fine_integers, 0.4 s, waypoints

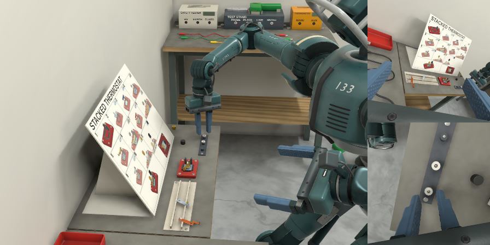R 355 -339 32, 0 9 -100, 99 11 1, 25. L 414 292 269, 60 -77 -23, -67 -64 37, 110. Base. Camera 757 943 754, -22 -86 -46, -96 26 -2
35523,-33933,3156,-20549,-22965,-1084,2468,41433,29177,26876,19396,-5099,12615,11000,0,0,0

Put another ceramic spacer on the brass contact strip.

35536,-33408,3541,-19474,-18943,-5735,2468,41437,29171,26877,19398,-5099,12616,11000,-4,2,0
